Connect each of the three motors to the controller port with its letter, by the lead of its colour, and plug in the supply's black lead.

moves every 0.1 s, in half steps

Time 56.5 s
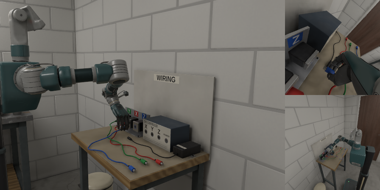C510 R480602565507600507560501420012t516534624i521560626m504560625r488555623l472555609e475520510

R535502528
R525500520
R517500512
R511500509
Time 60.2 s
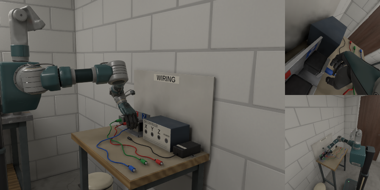C510 R489599571508599507561501421042t515518625i521575625m504575625r488576621l471576610e474520513

R464446474500504500500t500495500i500503500m500504500
R456448454499510501500t500501500
R477466427497526500500
R510488404497544500500e514492439
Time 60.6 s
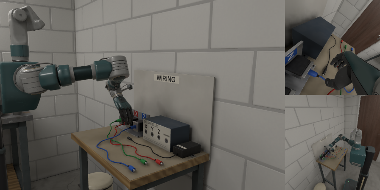C510 R484591559509600505550500413045t515517625i521576625m504577625r488577621l472579609e476515505

R536504396497554500500
R546508398497558500500
R547510402496558498500
R546510403496556498500
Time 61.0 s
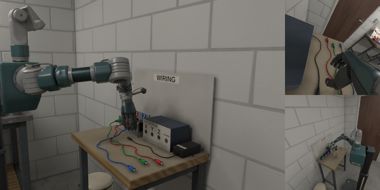C510 R494593538510600499511498401044t515517625i521576625m504577625r488577621l472579609e479516491

R546508403496556498500
R547508402496556498500
R547508402496556498500
R547510402496556498500
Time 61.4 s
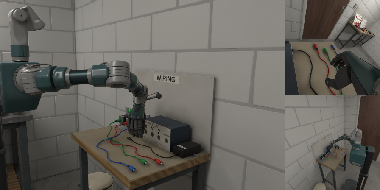C510 R504595517508599492470495405044t515517625i521576625m504577625r488577621l472579609e479520477

R547510402497556497500e497510456
R547512402497556497500
R546516406497554497500
R541524410496552498500
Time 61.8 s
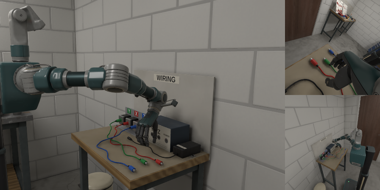C510 R515598497505599487435494424044t515517625i521576625m504577625r488577621l472579609e478522468

R537526423496544498500
R530526436499536499500
R521520455499526499500
R512514469499518499500
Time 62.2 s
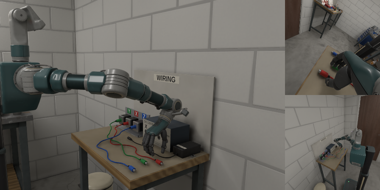C510 R521604484502599485418493443044t515517625i521576625m504577625r488577621l472579609e478527466

R505506485
hold
hold
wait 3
R496496501
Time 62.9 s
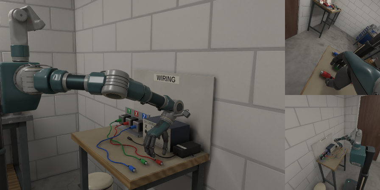C510 R522604483502599485417493444044t515517625i521576625m504577625r488577621l472579609e478528467

hold
hold
hold
R497512500t500506500i500495500m500495500r500496500l501496500
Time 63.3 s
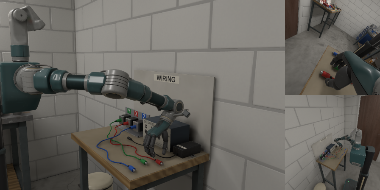C510 R522604483502599485417493444044t515517625i521576625m504576625r488577621l472579609e478528467

R499526501500498500500
R497534503i500495500r500496500l500496500
R497532503500498500500t500501500i500499500m499500500r500495500l500496500
R497524500500498500500t501514496i500492498m500496499
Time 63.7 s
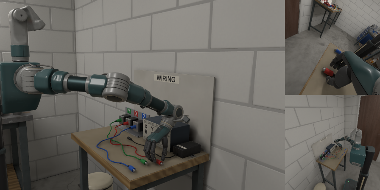C510 R522611484502599485418493443034t515523625i521571625m504572625r488571621l472573609e478531469

R497516500t500502500i500498500m500498500r500499500l500498500
R497510500t501512498i500494499m500497500r500499500l500499500
R496508501t502524491i500487496m500493498
Rt499495501i500501500m500499500
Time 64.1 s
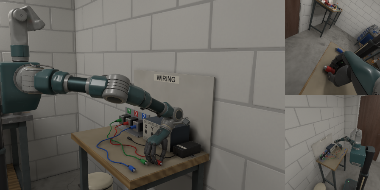C510 R522613483502599485418492443013t516538621i521565624m504568624r488570621l472572609e478533470

Rt499488502i500505501
Rt499482504i500505502m500502502
Rt499484503i500503501
Rt499484503
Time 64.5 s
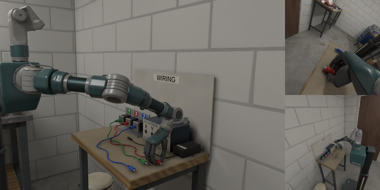C510 R522613483502599485418493443024t515530623i521570626m504568625r488569621l472572609e478533470

R500504500t499484502i500499499m500502501
R500504500t499497502i500494500m500496501r500497500l500496500
R500502500t500500501i500495500m500495500r500496500l500495500
R499500501t500501501m500494499l500495500
Rt500503500i500494500m500492499r500496500l500494500
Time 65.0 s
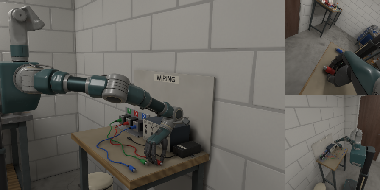C510 R522613484502599485418493443020t515530624i521565626m504565626r488566621l472567609e478533470

Rt500503500m500494499r500496500l500494500
R496502498i500494500m500495500r500496500l500494500
Rt499498500i500499500m500497500r500496500l500494500
Rt500506498i500495498m500499499r500493500
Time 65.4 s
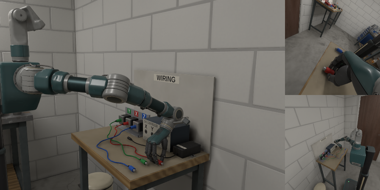C510 R522613484502599485418493443014t515531624i521561626m504560626r488561621l472560610e479533470

R496500498t501515495i499492497m500497498
R496496498t502523492i499488496m500496498
R496490498500500500500i499488496m500495498l500499500
R494480500r500498500
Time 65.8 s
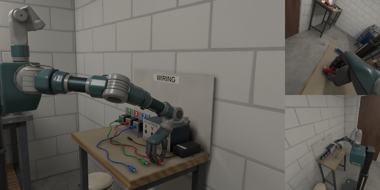C510 R522612484502599485418493443011t516534624i521560626m504560625r487557622l472557609e478532470

R490470507500494500500i500486495m501494497r500497500l500498500
R486464517501484499500
R477460528501472499500t502521492
R468460539503460500500
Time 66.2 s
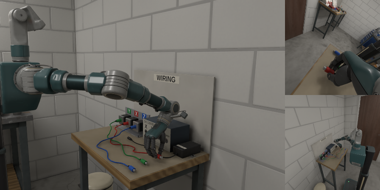C510 R520606487504599486425494434011t516534624i522560626m504560625r487556622l472556609e478528466

R459464550501452501500e499468496
R453476561503446500500
R449484568501442499500
R448492570503442500500
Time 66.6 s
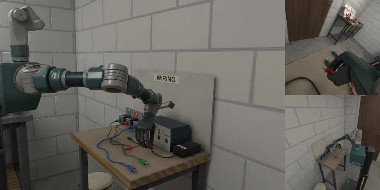C510 R511600499509599490456495411011t516534624i522560626m504560625r487556622l472556609e477522465

R448494570503442500500m500493498r500497499
R448494570503442500500
R446494571503442500500
R446494571503444500500
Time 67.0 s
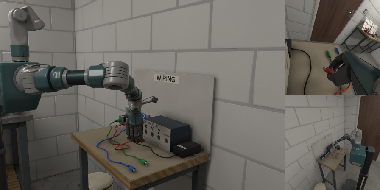C510 R500599513512599497497497400011t516534624i522560626m504559625r487556622l472556609e478520469

R448494570503444500500
R448494567503444500500e504488535
R451496564504446499500e502484534
R456496556504454499500
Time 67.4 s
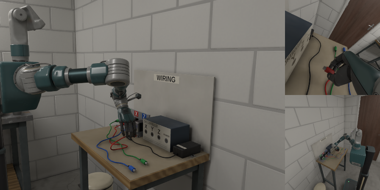C510 R490598528512599504537499407011t516534624i522560626m504559625r487556622l472556609e479517477

R465496545503462500500
R474496533500472500500
R483498522500482500500
R488498511
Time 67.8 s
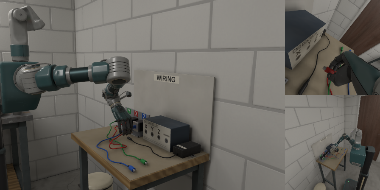C510 R484598535511599507556500417011t516534624i522560626m504559625r487556622l472556609e479516481

R494498503501498499500
hold
R499500499500500500500
hold
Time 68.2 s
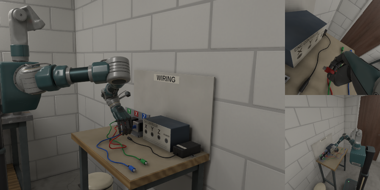C510 R484598536512599508557500418011t516534624i522560626m504559625r487556622l472556609e479516482

hold
hold
R513504510
R528510520500498500500
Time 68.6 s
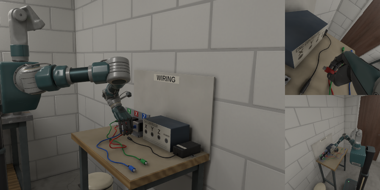C510 R486599537511599508557500418011t516534624i522560626m504559625r487556622l472556609e479516482

R543514531501498501500
R550514535500498503500
R550512535
R546506533
